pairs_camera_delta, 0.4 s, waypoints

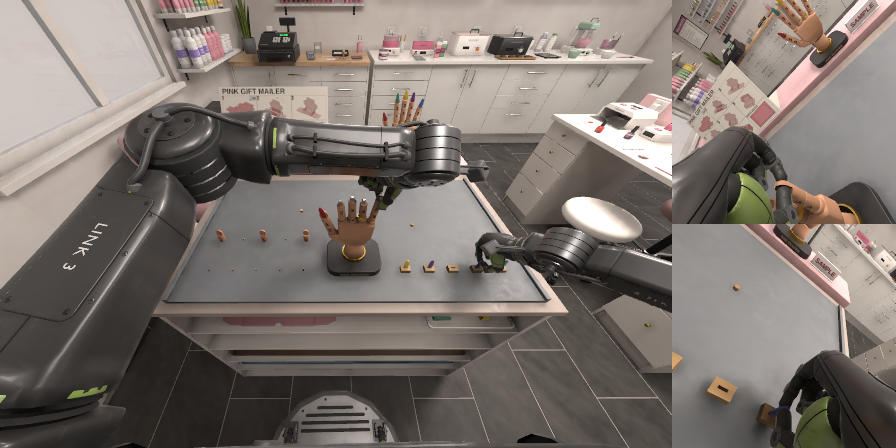R 388 107 601, 0 70 71, 8 -71 70, 0, tips 18 38 106, 19 52 108, 7 43 71, -10 40 63, -21 39 57. L 90 -52 503, -20 60 77, 7 80 -60, 0, tips 17 -36 104, 19 -56 107, 6 -45 63, -10 -42 56, -22 -42 51. Base. Head -1 46. Camera 543, 0 -70 -72

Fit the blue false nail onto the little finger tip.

R: position x=+0 y=+0 z=+0 rotation rx=-0.1 ry=+0.1 rz=+0.0 thumb thumb_x=+3 thumb_y=+18 thumb_z=-11 index index_x=+4 index_y=-17 index_z=-13 middle middle_x=+0 middle_y=+0 middle_z=-5 ring ring_x=+0 ring_y=+0 ring_z=-4 little little_x=+1 little_y=+1 little_z=-3 | L: position x=+0 y=-2 z=+0 rotation rx=+0.1 ry=-0.1 rz=+0.2 thumb thumb_x=+1 thumb_y=-6 thumb_z=-2 index index_x=+1 index_y=+7 index_z=-2 middle middle_x=+0 middle_y=+0 middle_z=+0 ring ring_x=+0 ring_y=+0 ring_z=+0 little little_x=+1 little_y=+1 little_z=+0 | base forward=+0 left=+0 turn_left=+0.0 | head pan=-0.2 tilt=+0.0
